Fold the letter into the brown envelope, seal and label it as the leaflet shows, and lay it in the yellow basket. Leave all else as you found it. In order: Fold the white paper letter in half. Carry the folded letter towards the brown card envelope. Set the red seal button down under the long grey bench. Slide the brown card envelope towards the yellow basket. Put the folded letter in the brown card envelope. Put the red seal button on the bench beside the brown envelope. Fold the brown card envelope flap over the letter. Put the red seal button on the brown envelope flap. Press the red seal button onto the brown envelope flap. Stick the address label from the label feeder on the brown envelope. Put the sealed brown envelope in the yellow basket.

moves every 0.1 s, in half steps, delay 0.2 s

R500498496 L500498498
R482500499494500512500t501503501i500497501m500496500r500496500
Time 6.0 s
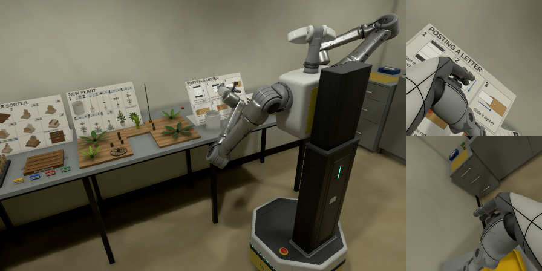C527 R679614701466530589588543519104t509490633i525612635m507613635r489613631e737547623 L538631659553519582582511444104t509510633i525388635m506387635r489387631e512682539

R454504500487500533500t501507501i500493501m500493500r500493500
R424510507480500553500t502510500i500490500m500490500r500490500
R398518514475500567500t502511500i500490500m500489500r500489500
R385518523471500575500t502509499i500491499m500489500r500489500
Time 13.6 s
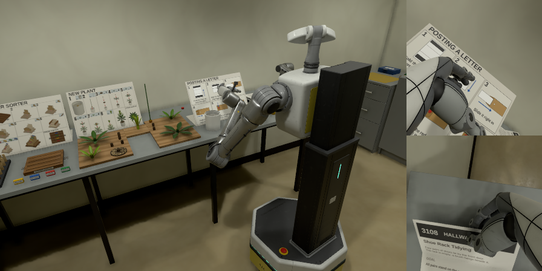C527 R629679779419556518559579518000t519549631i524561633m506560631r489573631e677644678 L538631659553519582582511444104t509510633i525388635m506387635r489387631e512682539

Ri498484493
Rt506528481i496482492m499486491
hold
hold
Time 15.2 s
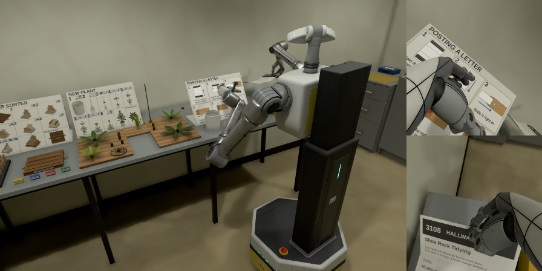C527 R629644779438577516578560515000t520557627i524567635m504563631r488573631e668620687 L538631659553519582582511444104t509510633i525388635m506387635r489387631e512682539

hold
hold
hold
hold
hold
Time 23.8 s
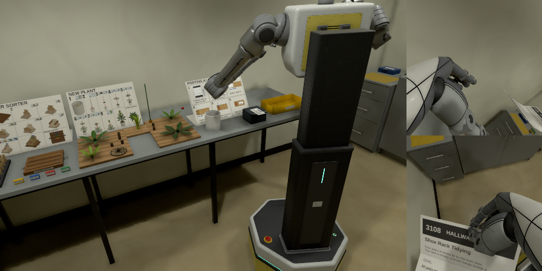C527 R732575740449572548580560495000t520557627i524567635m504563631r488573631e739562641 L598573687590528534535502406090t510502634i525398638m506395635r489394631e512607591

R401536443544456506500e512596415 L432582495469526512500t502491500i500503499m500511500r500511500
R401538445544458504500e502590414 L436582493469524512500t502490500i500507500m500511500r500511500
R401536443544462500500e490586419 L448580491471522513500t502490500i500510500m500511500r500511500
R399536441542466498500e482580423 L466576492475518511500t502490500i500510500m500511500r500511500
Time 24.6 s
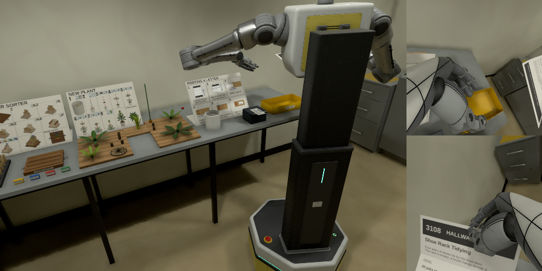C527 R691588718425545548565540564000t520557627i524567635m504563631r488573631e741601607 L579604683590544494508470405047t514480634i525413636m506420635r489419631e482568590

R399516431531482482500e454550452 L500500496500500502500t500501500m500501500
R399512431529484479500e454542458 Lt500493499i500503499m500502499
R399510429527486479500e452540462 Lt500499500i500502500m501500500
R399508427525486479500e450538463 L502498500t500497500i500502500m500501500
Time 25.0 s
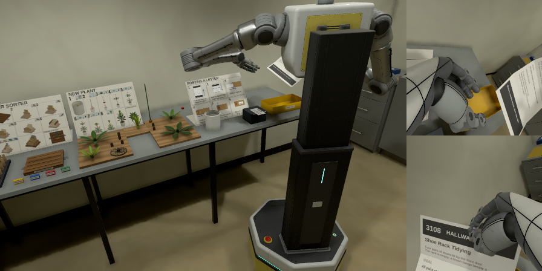C527 R668593703424544547557511582000t520557627i524567635m504563631r488573631e733613594 L581606682589545492508469405038t514477634i525422636m506424635r489423631e483570591

R401508427525484479500e452532468 Lt500501500m500499500
R403508429525482479500e456526468
R409510437525480483500e465520470 Lt500501500
R419514446523478487500
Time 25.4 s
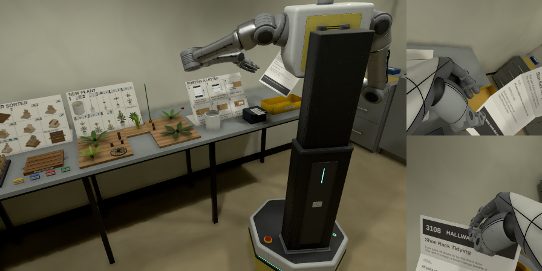C527 R649595690427547549550489586000t520557627i524567635m504563631r488573631e722621586 L581606682589545492508469405034t515474634i525424635m507424635r489423631e483570591

R438514459518480493500
R459510472512484497500
R481506483506490498500
R494502494
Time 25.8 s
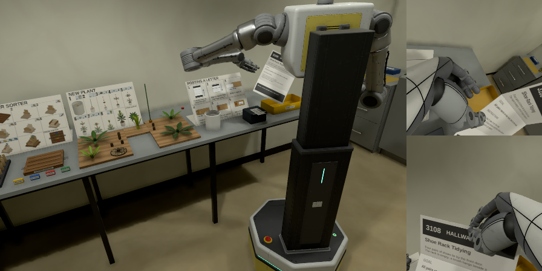C527 R632597678425548546536470588000t520557627i524567635m504563631r488573631e716625580 L581606682589545492508469405035t514475634i525424635m506424635r489423631e483570591

hold
hold
hold
L502498496
R504498498
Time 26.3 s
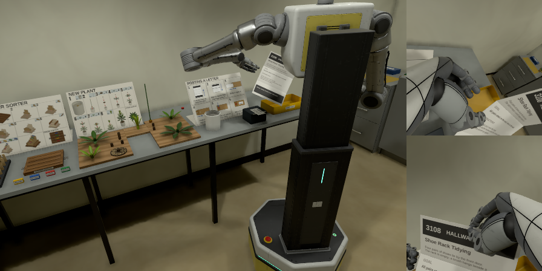C527 R629598677424547544532468589000t520557627i524567635m504563631r488573631e716625579 L581606682589545492508469405035t514475634i525424635m506424635r489423631e483570591

R508498498 L504496494
hold
L504498496
R502500498
hold
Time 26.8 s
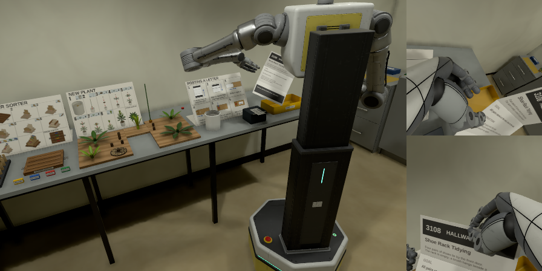C527 R630598677424547544532468589000t520557627i524567635m504563631r488573631e716625579 L581606682589545493508469405035t514475634i525424635m506424635r489423631e483570591

L504498498
R502498498 L514504495498500500500
L526510493
L536516492
L541518490500500498500
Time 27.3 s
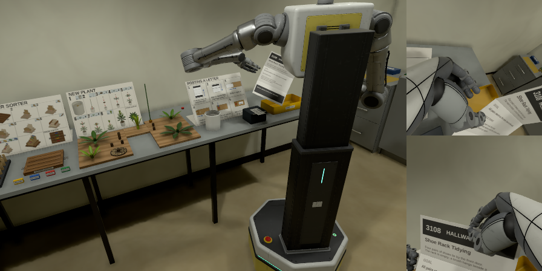C527 R630598677424547544532468589000t520557627i524567635m504563631r488573631e716625578 L583607681589545492508468406035t514475634i525424635m506424635r489423631e484571591

L541516490
L536512492
L528510493
L520508493
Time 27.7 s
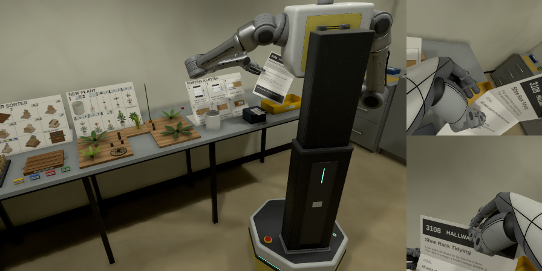C527 R630598677424547544532468589000t520557627i524567635m504563631r488573631e716625579 L591611680589544492507468406035t514475634i525424635m506424635r489423631e488580592

hold
L504500496
L502498498
hold
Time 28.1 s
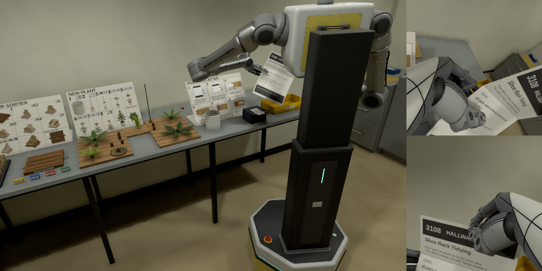C527 R630598677424547544532468589000t520557627i524567635m504563631r488573631e716625579 L594612679589544492507468406035t514475634i525424635m506424635r489423631e491584592

hold
hold
L502498500
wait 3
Lt502486501i502508501m500508502
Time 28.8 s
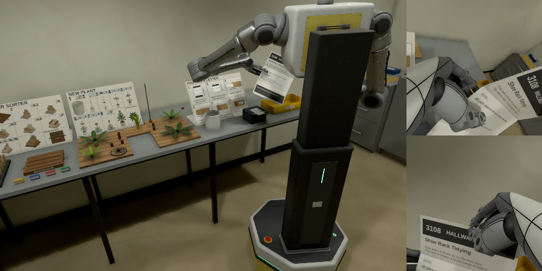C527 R630598677424547544532468589000t520557627i524567635m504563631r488573631e716625579 L594612679589544492507468406035t514475634i525424635m506424635r489423631e491584593

Lt505474496i500516496m500515494
Lt505473494i499516496m499515494
Lt505474491i498515495m499515493
Lt504481492i498514493m499513492
Lt506473486i498514493m500513491
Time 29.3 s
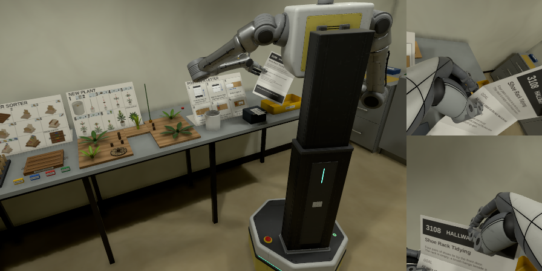C527 R630598677424547544532468589000t520557627i524567635m504563631r488573631e716625579 L594612679589544492507468406000t518453632i525438633m506437631r489423631e491584593

Lt506470483m500512492
hold
Li497514493
Li497515493
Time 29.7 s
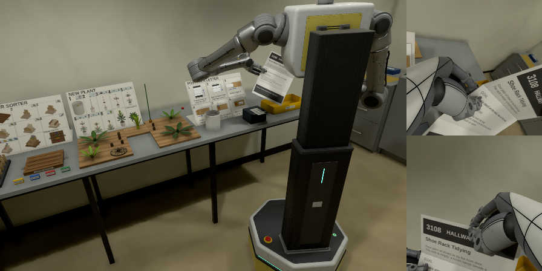C527 R630598677424547544532468589000t520557627i524567635m504563631r488573631e716625579 L594612679589544492507468406000t519451631i525439632m506440629r489423631e491584593

hold
hold
R504496496t503513493i499489496m501492496
R508494496t500501500i500499500m500499500
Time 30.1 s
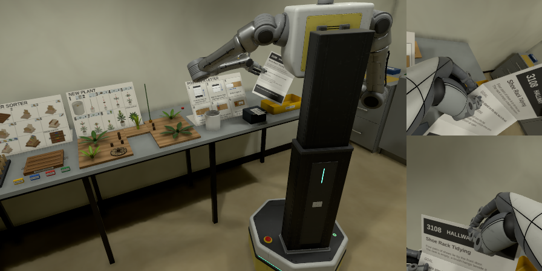C527 R630598677424547544532468589000t520557627i524567635m504563631r488573631e716625579 L594612679589544492507468406000t519450631i525438632m506440629r489423631e491584593

R512494497t500499500i500501500m500501500r500501500
R514492497
R520488495t500500499i500500499m500501499r500502500
R526484495t500500499i500501500r500502500e530488503
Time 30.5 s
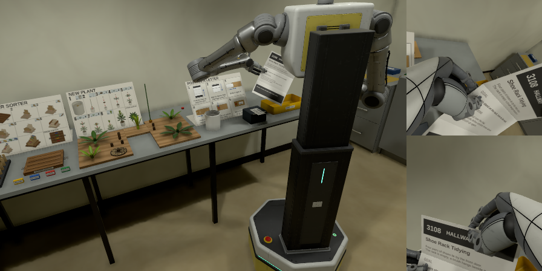C527 R631598677424547544532468589000t520554628i524569635m504564632r488574631e717625579 L594612679590544492507468406000t519450631i525438632m506440629r489423631e491584593

R536480496t499495500i500505500m499505500r500505500e538484504
R544478494t496480505i500509501m500512503r500507500e544482500
R554486493498498506500t495474506i500512500m500516503r501510500e553478487
R557500491493498512500t495473505i501513500m500514503r501511500e555476473
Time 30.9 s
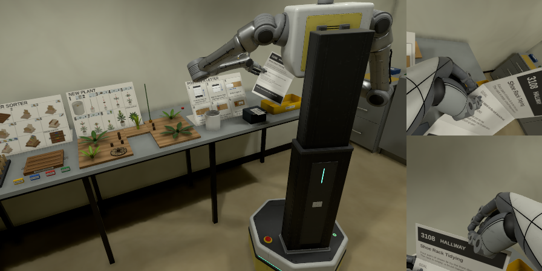C527 R637594676424547544532468589002t519552627i524571635m503567632r488578631e723622579 L594613679589544492507468406000t519450631i525438632m506440629r489423631e491584593

R546528492487496515500t496479502i501512500m501514501r501511500e540484460 L506492496498496496500
R532552494485496519500t497483501i500512500m501514501r500509500e520494455 L508486494499494488500
R522566497483496521500t498485500i500511500m501514500r500510500e510498456 L508480492499490482500
R518570497483496523500t498487500i500511500m502513500r500511500e506498460 L510478491501488478500
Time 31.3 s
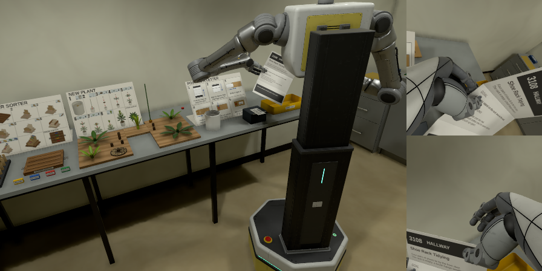C527 R647597675419543539532476592049t514521634i525587635m504586635r489591632e733618573 L595612679591542493508467406000t519450631i525438632m506440629r489423631e492585592

R516570497483496523500t498488500i500511500m502512500r500512500 L512478491501488478500
R516570497483498523500t498489500i500510500m501510500r500510500 L512480493499490480500
R512570499483498525500t499493500i500506500m501505500 L510482495499492484500
R506572498483496529500i500501500m500501500r500501500 L506488494500494490500
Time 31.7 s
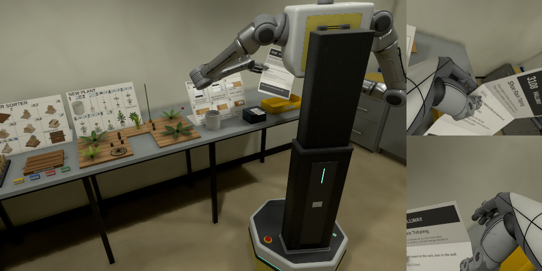C527 R650612674411533532531494595081t511505634i525601635m506602635r489605632e735618564 L597607678596528501511465407000t519450631i525438632m506440629r489423631e494592586

R502572496484496531500i500498500m500499500 L504492496500498494500
R498572494484496531500m500498500r500497500 L502498496
R492572494484492531500m500497500
R488570491485490529500i500499500m500498500r500497500
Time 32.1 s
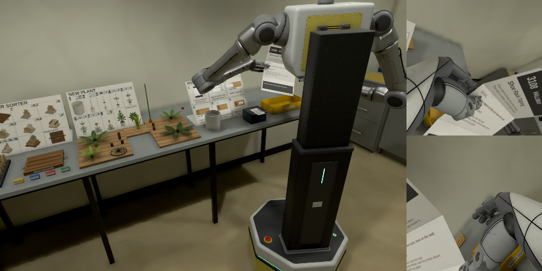C527 R651627674405516526528512595089t510499634i525604635m506605635r489608632e734618560 L598604678598521504511464407000t519450631i525438632m506440629r489423631e497597583

R489572489483488527500r500497500
R491568490483488525500
R497562490485490521500
R498554492487492517500
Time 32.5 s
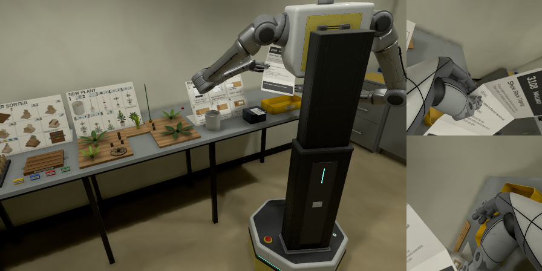C527 R648642672402497517516529594087t510499634i525602635m506603635r489604632e735618564 L598604678598521503511464407000t519450631i525438632m506440629r489423631e497597583

R500540494491494512500
R500526496494496508500
R500512496
hold
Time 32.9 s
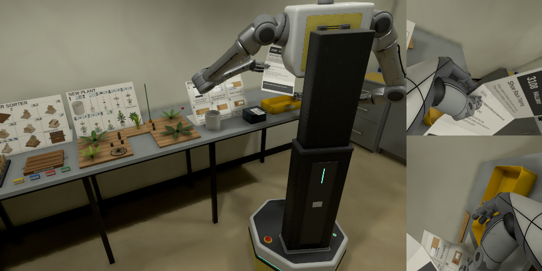C527 R648652671402486513507538592087t510499634i525602635m506603635r489603632e738615572 L598605678598521503511464407000t519450631i525438632m506440629r489423631e497597583

hold
hold
hold
hold
hold
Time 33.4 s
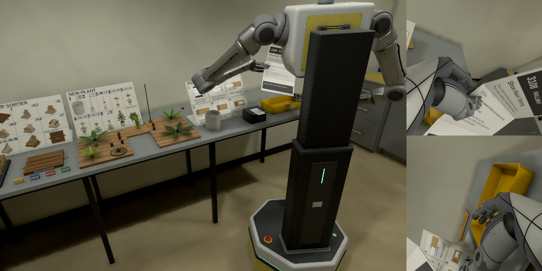C527 R648653670402485512506539592087t510499634i525602635m506603635r489603632e738615574 L598605678598521503511464407000t519450631i525438632m506440629r489423631e497597583

R498498498
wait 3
R480498499498500504500
R458498500498500508500e468520504
R444492499498498506500e458526502
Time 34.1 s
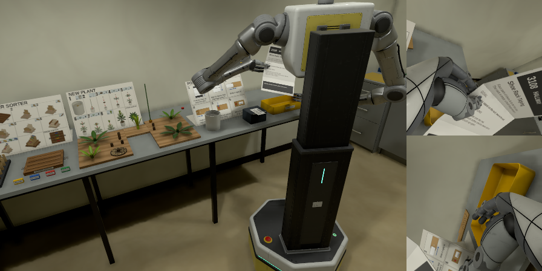C527 R648653670402485512506539592087t510499634i525602635m506603635r489603632e738615574 L598605678598521503511464407000t519450631i525438632m506440629r489423631e497596583

R442486499498498504500e458524500
R448486499e462520498
R458482494e470514495
R479470477e491506474
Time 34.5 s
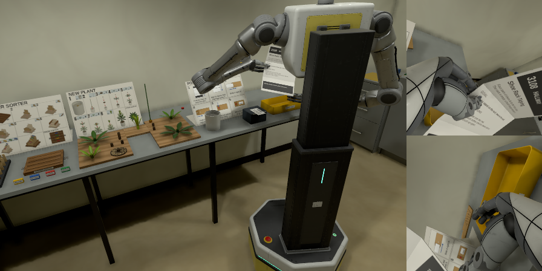C527 R637651671402481512503541591087t510499634i525602635m506603635r489603632e730620574 L598605678598521503511464407000t519450631i525438632m506440629r489423631e497597583

R500458460e510498456
R510454458e518494457
R510454468e518492467
R511454479e515492477
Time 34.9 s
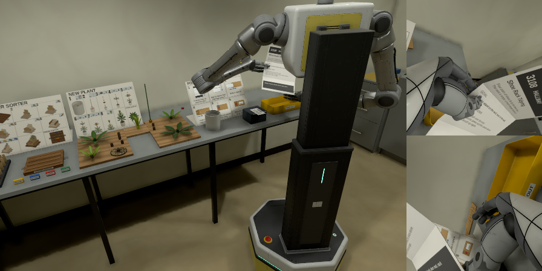C527 R632645667403481512503541591087t510500634i525602635m506603635r489603632e728622568 L598605678598521503511464407000t519450631i525438633m506440629r489423631e497597583

R511454485e517492483
R510454493e516492491
R512452499e516490497
R512452505e516490503
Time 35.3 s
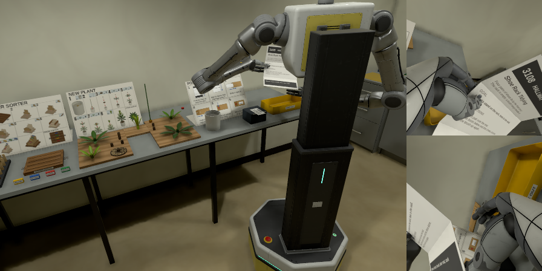C527 R634636662402482512504541591087t510500634i525602635m506603635r489603632e731620562 L598604678598521503511464407000t519449631i525437633m506440629r489423631e497596583

R512452509e516492509
R511454517e515492515
R507456520e513492525
R511462529e512492533
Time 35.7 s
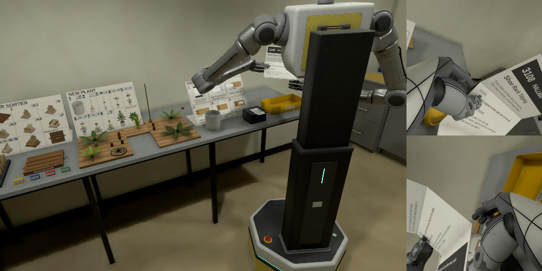C527 R637626663403481513504541591087t510500634i525602635m506603635r489603632e735618562 L598605678598521503511464407000t519449631i525437633m506440629r489423631e497597583

R511466529e510492533
R507478518t500499500e507494522
Re502498510
hold
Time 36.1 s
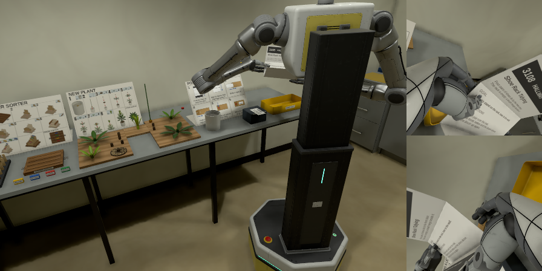C527 R639618669403481512503541591087t510500634i525602635m506603635r489603632e737616567 L598605678598521504511464407000t519449631i525437633m506440629r489423631e497597583

hold
R497510488488502491500t500502500i500498500m500498500e498502496
R493518482479502483500t501505500i500494500m500495500r500496500
R495512484485502487500t500501500m500495500
